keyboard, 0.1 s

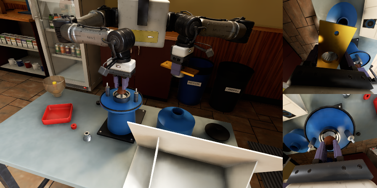R -58 324 568, 0 100 0, -95 0 32, 21. L 179 277 640, 0 100 0, -61 0 -79, 58. Camera 552, 3 54 84, 100 -6 0

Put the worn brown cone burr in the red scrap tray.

R> a7 r16 w1 x8 L> x11
